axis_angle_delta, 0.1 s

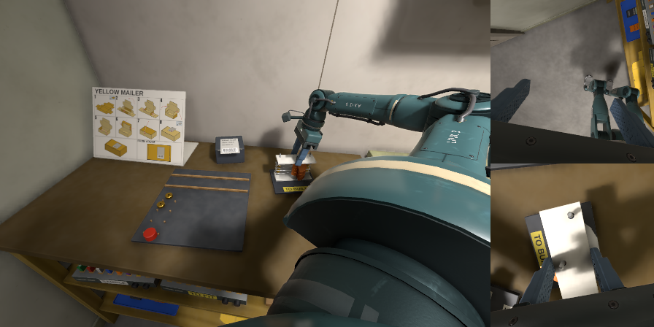R 329 -607 102, 15 15 -98, 71 -70 0, 49. L 402 420 359, 0 0 -100, 0 -100 0, 110. Base. Head -48 37. Camera 88 -65 499, 53 -59 -60, -74 -67 0

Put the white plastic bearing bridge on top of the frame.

right position: 0.0 0.0 0.0; gripper: 3.8
left position: 0.0 0.0 0.0
base: 0.0 0.0 0.0
